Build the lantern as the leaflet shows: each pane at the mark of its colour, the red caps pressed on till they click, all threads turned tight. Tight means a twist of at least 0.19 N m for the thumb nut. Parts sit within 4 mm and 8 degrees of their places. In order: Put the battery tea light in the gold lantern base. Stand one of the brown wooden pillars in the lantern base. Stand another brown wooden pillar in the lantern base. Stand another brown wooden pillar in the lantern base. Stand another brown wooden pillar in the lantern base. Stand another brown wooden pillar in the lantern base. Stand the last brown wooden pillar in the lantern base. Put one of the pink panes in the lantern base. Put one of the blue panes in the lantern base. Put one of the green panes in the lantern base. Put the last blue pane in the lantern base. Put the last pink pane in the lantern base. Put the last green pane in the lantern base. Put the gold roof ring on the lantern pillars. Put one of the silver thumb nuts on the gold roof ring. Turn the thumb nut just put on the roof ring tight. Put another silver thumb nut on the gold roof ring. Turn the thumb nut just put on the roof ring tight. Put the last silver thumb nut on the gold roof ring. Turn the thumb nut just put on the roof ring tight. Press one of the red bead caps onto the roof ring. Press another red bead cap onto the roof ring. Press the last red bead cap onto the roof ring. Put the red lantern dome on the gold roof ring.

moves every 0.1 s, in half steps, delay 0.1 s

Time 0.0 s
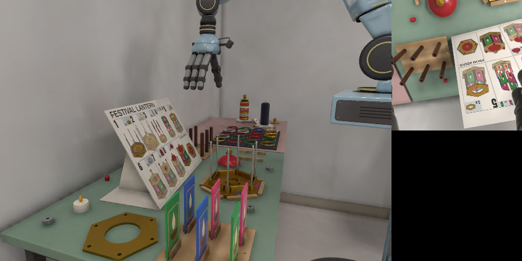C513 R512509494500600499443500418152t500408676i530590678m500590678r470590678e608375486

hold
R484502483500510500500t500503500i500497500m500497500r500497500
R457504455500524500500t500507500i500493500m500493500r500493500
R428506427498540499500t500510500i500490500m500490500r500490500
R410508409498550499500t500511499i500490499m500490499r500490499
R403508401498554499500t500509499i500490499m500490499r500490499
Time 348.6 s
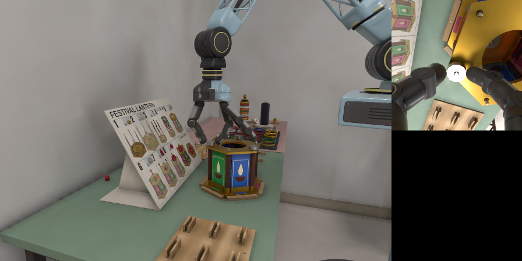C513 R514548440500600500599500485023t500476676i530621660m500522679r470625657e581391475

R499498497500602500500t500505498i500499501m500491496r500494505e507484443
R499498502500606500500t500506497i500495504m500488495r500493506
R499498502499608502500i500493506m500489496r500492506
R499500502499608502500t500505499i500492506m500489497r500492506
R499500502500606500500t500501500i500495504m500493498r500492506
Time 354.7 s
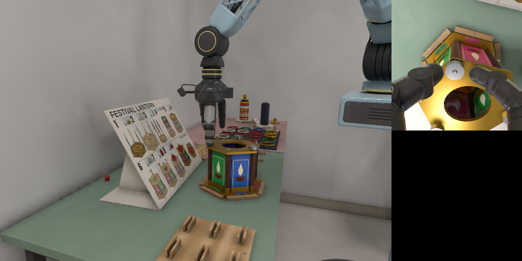C513 R513548440500600500495500600031t500471676i530625657m500526678r470625657e587392416

R500500500500392500500e496486547
R500500500500394500500
R500500500500394500500
R501500503500394500500
R501502503501392498500
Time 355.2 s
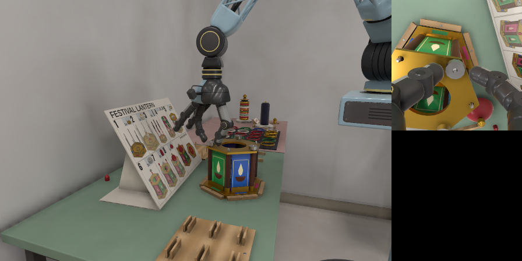C513 R513548440500600500416500554031t500471676i530625657m500526678r470625657e585389429

R500500500501392498500
R500500500500392500500
R500500500498394499500
R502502501498394499500e495498544
R500502500500394500500
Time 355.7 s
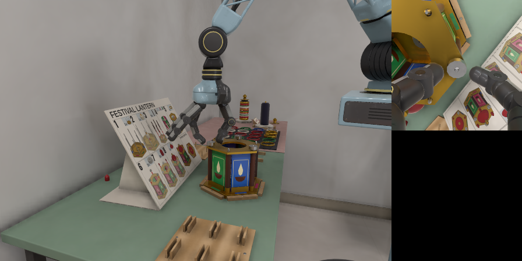C513 R513549440500600500408500462031t500471676i530625657m500526678r470625657e584387441

R500502500500392500500
R501500503500392500500
R501500503500394500500
R500500500500394500500
R500500500501394498500
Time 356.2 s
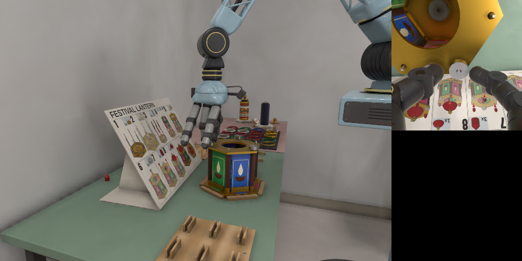C513 R513549440500600500478500402031t500471676i530625657m500526678r470625657e583387453

R499502502501394498500
R500502500500392500500
R500502500500392500500e494508546
R500502500500394500500
R500502500500394500500
